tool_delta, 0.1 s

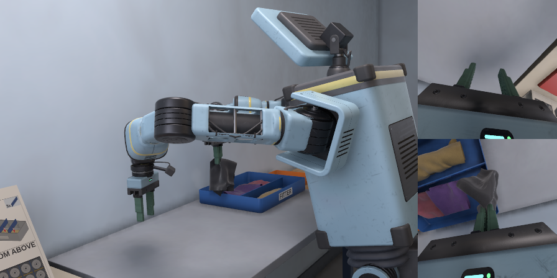R 22 347 1802, 1 100 0, -65 0 -76, 3. L -209 401 1294, 0 100 0, -36 0 -93, 51. Base. Camera 534, -1 14 99, 100 5 0

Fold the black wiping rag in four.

R495486499501500501501 L500500500 B500500500
